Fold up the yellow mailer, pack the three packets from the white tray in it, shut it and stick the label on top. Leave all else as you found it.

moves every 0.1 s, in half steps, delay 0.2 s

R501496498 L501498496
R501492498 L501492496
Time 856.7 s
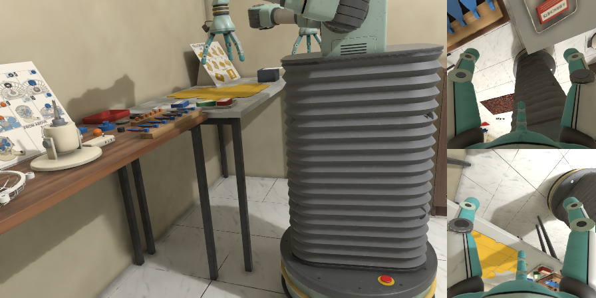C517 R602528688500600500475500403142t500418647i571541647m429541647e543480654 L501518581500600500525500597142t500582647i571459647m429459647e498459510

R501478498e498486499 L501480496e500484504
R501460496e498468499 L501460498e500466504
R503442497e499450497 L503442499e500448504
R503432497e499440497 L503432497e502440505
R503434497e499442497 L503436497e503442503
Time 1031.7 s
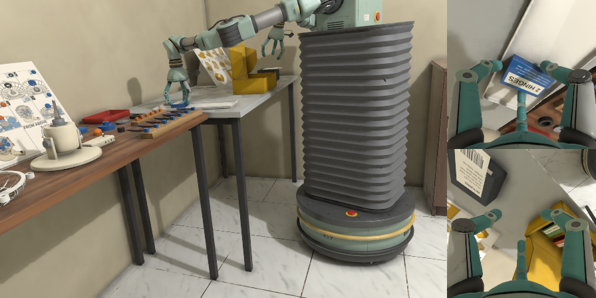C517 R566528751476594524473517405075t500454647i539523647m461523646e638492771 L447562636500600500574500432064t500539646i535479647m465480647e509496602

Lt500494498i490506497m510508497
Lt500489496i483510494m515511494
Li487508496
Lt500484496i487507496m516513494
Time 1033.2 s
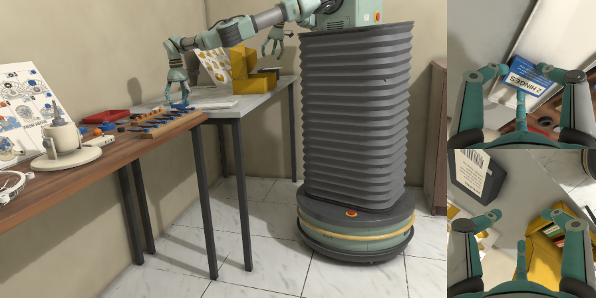C517 R566528751476594524473517405075t500454647i539523647m461523646e638492771 L447562636500600500574500432055t500537646i528484645m468480646e509496602

hold
L504494500
Li490507497m515516494
hold
L504494500
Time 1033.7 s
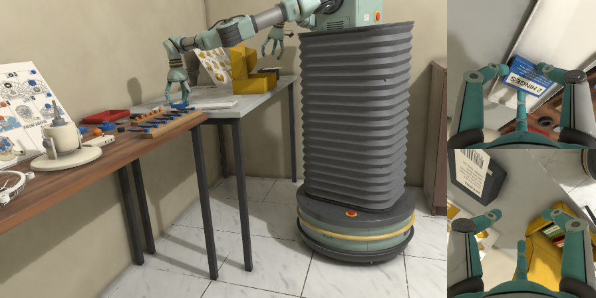C517 R566528751476594524473517405075t500454647i539523647m461523646e638492771 L447562636500600500574500432055t500537646i527484645m467481646e509496602

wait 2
L504482500
L504466500
L504434500
L504408500i491507497m515516494
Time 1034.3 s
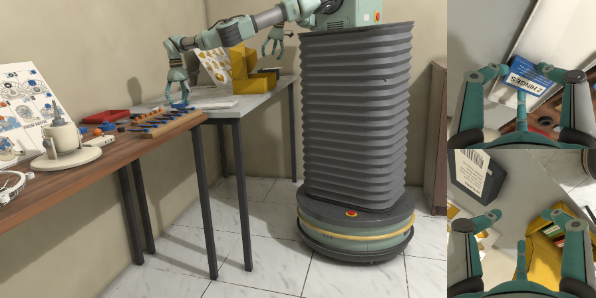C517 R566528751476594524473517405075t500454647i539523647m461523646e638492771 L447560636500600500573500432055t500538646i527484645m467481646e509495601

L504388500
L504386500
L503414499
Li492507497
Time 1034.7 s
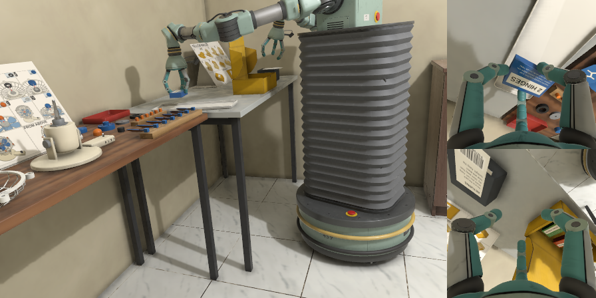C517 R566528751476594524473517405075t500454647i539523647m461523646e638492771 L447545636500600500574500432055t500538646i527484645m467481646e508488598

hold
hold
L504494500
hold
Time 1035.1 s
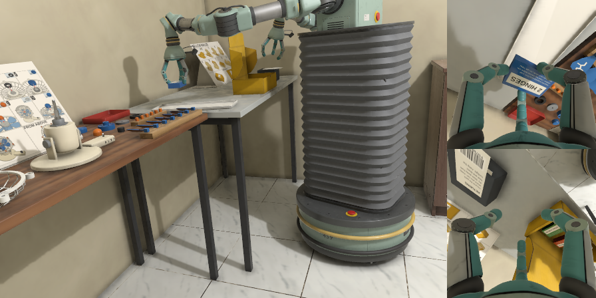C517 R566528751476594524473517405075t500454647i539523647m461523646e638492771 L447539636500600500574500432055t500538646i527484645m467481646e507486599

L526494506500508500500i493507498
L562496517500522500500
L599496527500534500500
L631496533500546500500
L650496538500554500500
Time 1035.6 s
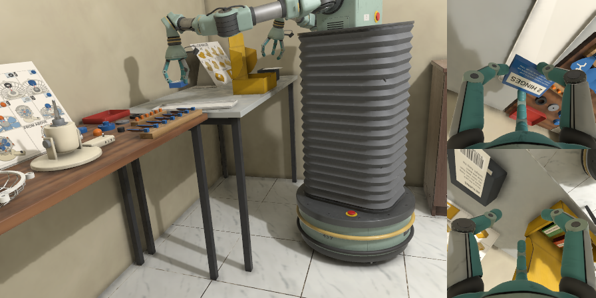C517 R566528751476594524473517405075t500454647i539523647m461523646e638492771 L452539638500600500569500428056t500538646i528484646m467481646e508487593

L664496541501558498500
L670498543499560497500
L672498544499562497500
L671496546499562497500
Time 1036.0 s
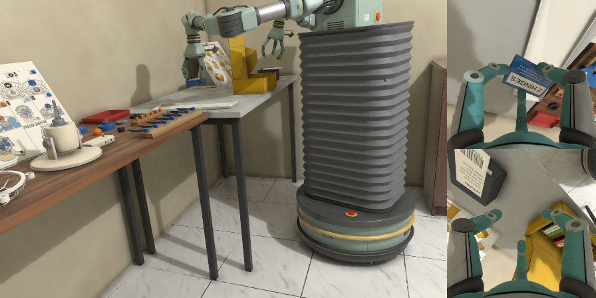C517 R566528751476594524473517405075t500454647i539523647m461523646e638492771 L475539644499600500545501411056t500538646i528484646m467481646e511488582

L671496546501562498500
L671496546501562498500
L671496546501562498500e490520550
L671496546501562498500i494507498m515517494e487522572
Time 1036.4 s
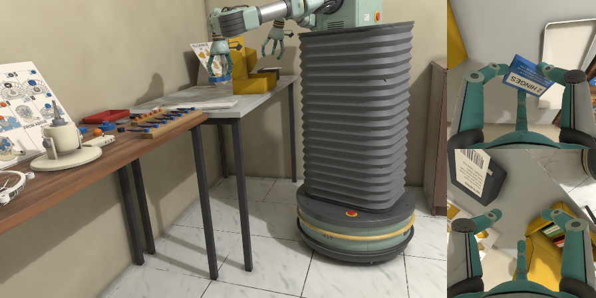C517 R566528751476594524473517405075t500454647i539523647m461523646e638492771 L502539651499600500512500401056t500538646i528484646m467481646e511488583

L660496557501562498500e485524597
L646498571499562497500e486522627
L621498599498562499500e491524659
L593500627498562499500
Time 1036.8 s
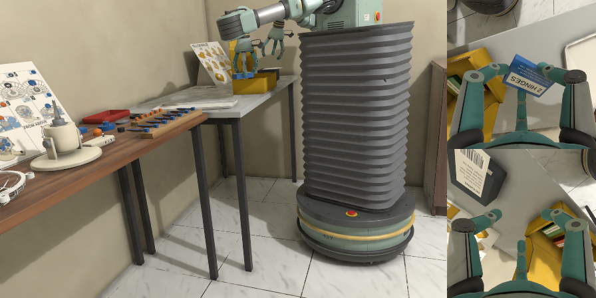C517 R566528751476594524473517405075t500454647i539523647m461523646e637492771 L529539660499600500477500403056t500538647i528484646m467482646e509492596

L559500649500562500500
L526502656501560498500
L479502644503560499500e535536622
L436502623503560499500e535542588
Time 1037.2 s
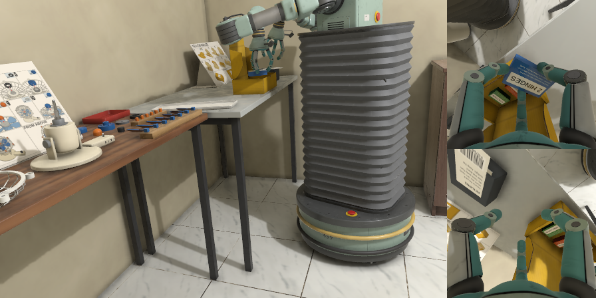C517 R566528751476594524473517405075t500454647i539523647m461523646e637492771 L543540680500600499445499416056t500538647i528484646m467482646e510495624

L427528584502546501500e535560550
L445562543502528501500e535578520
L473580513e534584500
L489574500e531574492
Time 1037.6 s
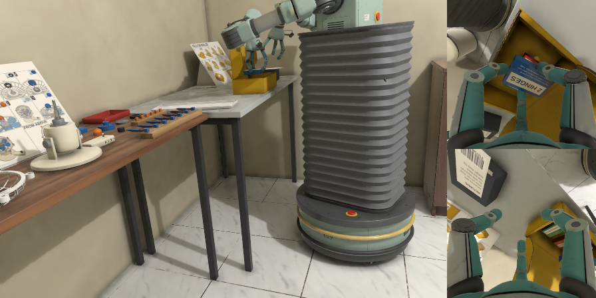C517 R566528751476594524473517405075t500454647i539523647m461523646e637492771 L535542700501600500422500437056t500538647i528484646m467482646e515503635

L497556497
L499542497
L499526497
L501514498
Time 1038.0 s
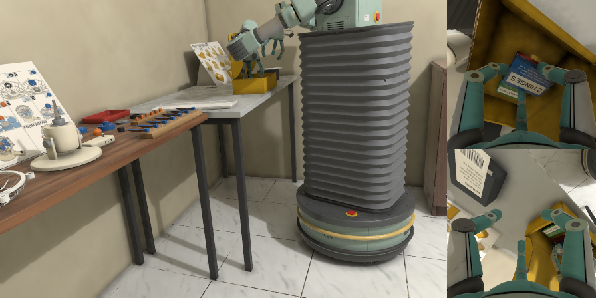C517 R566528751476594524473517405075t500454647i539523647m461523646e638492771 L533554701501600500420500439056t500538647i528484646m467482646e519513634

hold
L501502496
hold
Lt499484496i495507498m515516494
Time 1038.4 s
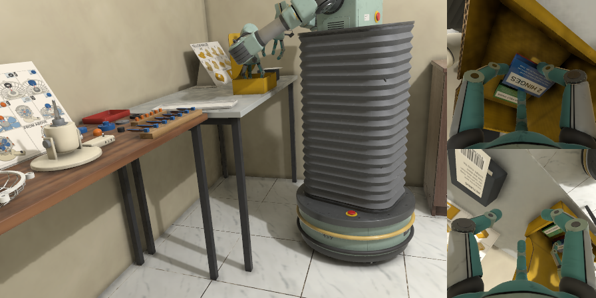C517 R566528751476594524473517405075t500454647i539523647m461523646e638492771 L533556701500600500421500439056t500538647i528484646m467482646e520514634

Lt500490498i497504499m509509497
Lt500498500i499501500m502502500
Lt500501500i501499500m499500500
Lt500502500i502499500m498499500
Lt500503500i503498500m497499500
L501500498500500500500t500506500i508496500m495498500
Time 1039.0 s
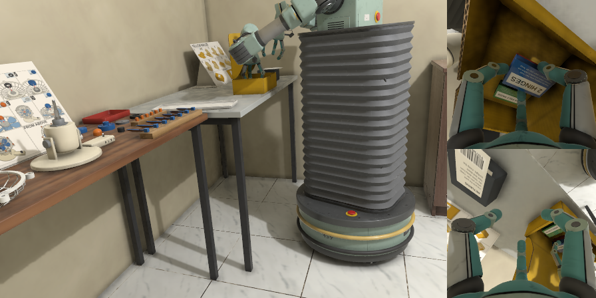C517 R566528751476594524473517405075t500454647i539523647m461523646e637492771 L533557701500600500421500439060t500540647i529484646m466480647e520515634

Lt500506500i509495501m494497500
Lt500503500m497498500
Li504497500
hold
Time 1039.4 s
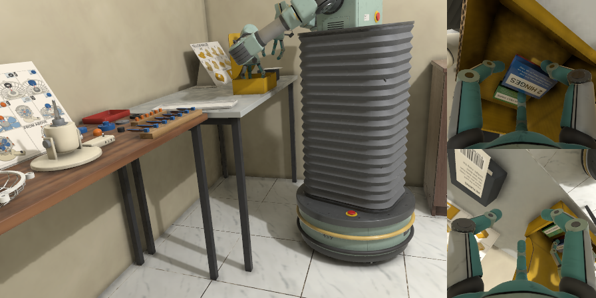C517 R566528751476594524473517405075t500454647i539523647m461523646e637492771 L533557701500600500421500439074t500546647i538479647m460478647e520515634

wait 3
L501494498
L501486498
L501470498
L501446498
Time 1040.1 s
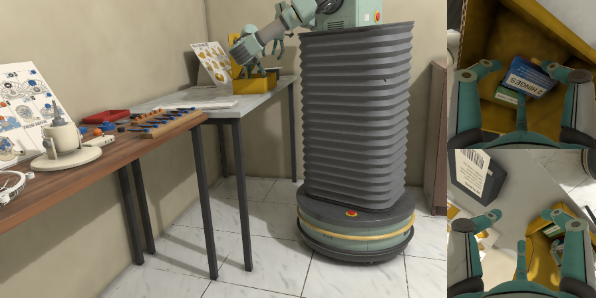C517 R566528751476594524473517405075t500454647i539523647m461523646e637492771 L533557701500600500420500439075t500546647i539477646m460477647e520515634

L503414499e473432515
L503404499e472424517
L503426499
hold
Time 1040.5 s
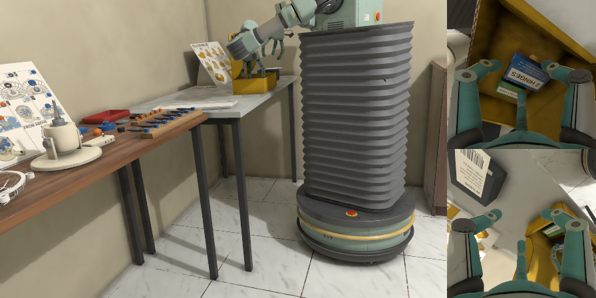C517 R566528751476594524473517405075t500454647i539523647m461523646e637492771 L533548701500600500421500439075t500546647i539477646m460477647e516505635

hold
hold
hold
hold
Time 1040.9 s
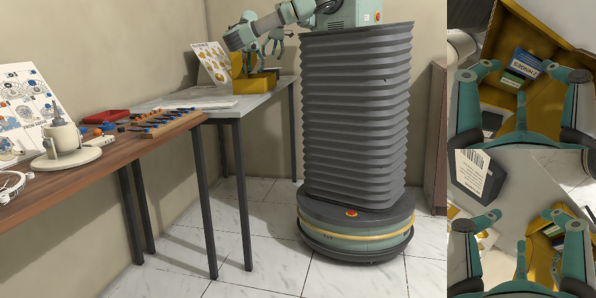C517 R566528751476594524473517405075t500454647i539523647m461523646e637492771 L533541701500600500420500439075t500546647i539477646m460477647e514501636

hold
L501498498
L499500497
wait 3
R494494500485522507500 L542490469501516503500
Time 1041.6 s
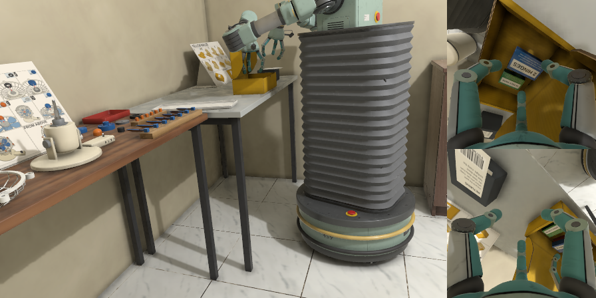C517 R566528751476594524473517405075t500454647i539523647m461523646e637492771 L532542701500600500421500439075t500546647i539477646m460477647e514502635

R487492501471544515500 L575484437500532504500
R480490501458564520500 L575482398502544507500e483492444
R478488500455570523500 L544486373502548507500
R478488502453570523500 L505492357500550506500
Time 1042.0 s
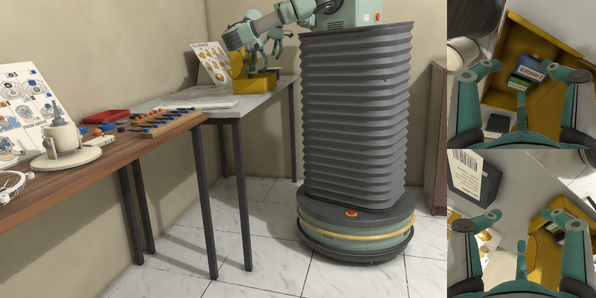C517 R564527751474595517455504411075t500454647i539523647m461523646e638492772 L541540693498600501413499450075t500546647i539477646m460477647e513500632

R478488502453570523500e515524499 L476498354500550506500
R476488502451570518500e511522498 L445512387498546506500e495512367
R478490502448570512500e507518498 L424526430499540504500
R477490504446568507500e505514498 L435538469499526504500
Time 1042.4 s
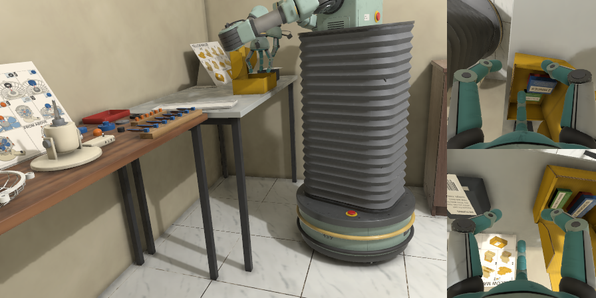C517 R560526751467594503425476438075t500454647i539523647m461523646e641495772 L539540671495600503403495476075t500546647i539477646m460477647e510501610

R478490507446568507500 L463544490
R479490505445568505500 L488540498499506502500
R480490503445568503500 L500532500
R480490503443566498500 L503522499
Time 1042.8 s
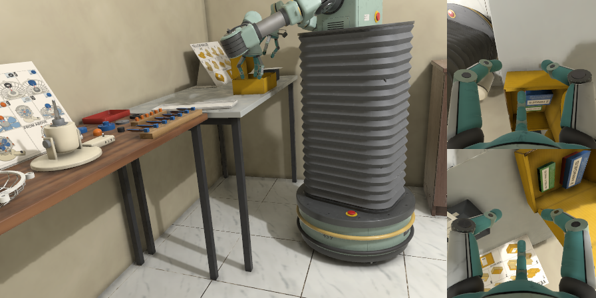C517 R556524751462592488410460481075t500454647i539523647m461523646e642496772 L530546667494600503401494487075t500546647i539477646m461478646e513507602

R475490503442564495500 L501520496
R475492503439562492500
R473492503440562490500 Lm499498503
R476492502438562487500 Lm498498504
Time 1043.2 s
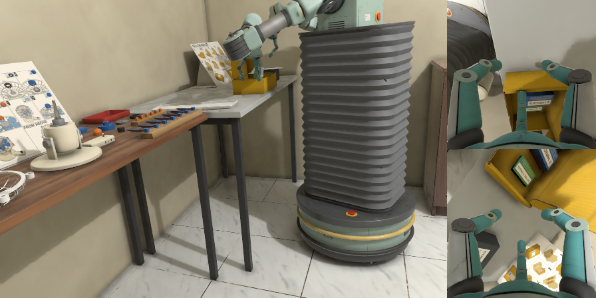C517 R552523751457586474411464528075t500454647i539523647m461523646e643497772 L531547668494600506401495488074t500546647i539477646m462479644e514509600

R476490502440560484500 Lm498498504
R476490502437558480500e489508494 Lm497498504
R475490503436554478500 Lm497498504
R475492503436554476500
